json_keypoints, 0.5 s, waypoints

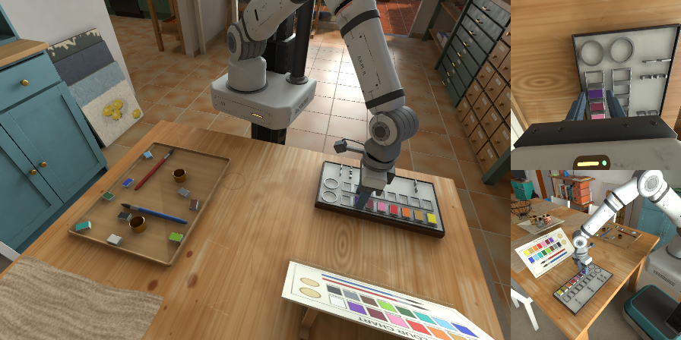R 345 533 51, 0 0 -100, -97 -23 0, 38. Camera 866 519 574, -62 -36 -70, -52 86 1
{"arm": {"points": [345.5, 533.2, 170.5, 373.5, 540.0, 50.4, 316.7, 526.5, 50.6]}}

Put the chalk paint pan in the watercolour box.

{"arm": {"points": [474.1, 383.5, 186.3, 501.7, 375.6, 66.2, 445.8, 392.5, 66.4]}}
